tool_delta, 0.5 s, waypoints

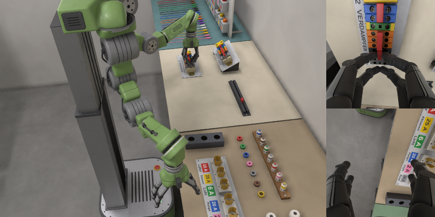R -21 915 612, 0 100 0, 95 0 30, 126, tips 18 -74 147, 18 74 147, -18 74 147, -18 -74 147. L 93 988 1569, -4 98 -18, 100 5 8, 6, tips 19 8 145, 18 -13 146, -18 -7 146, -18 5 146. Base. Camera 1057, -5 65 76, 100 7 0

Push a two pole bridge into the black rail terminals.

R500501500r500500500 L466517479500498501523t500514501i500488500m500485500r500516500
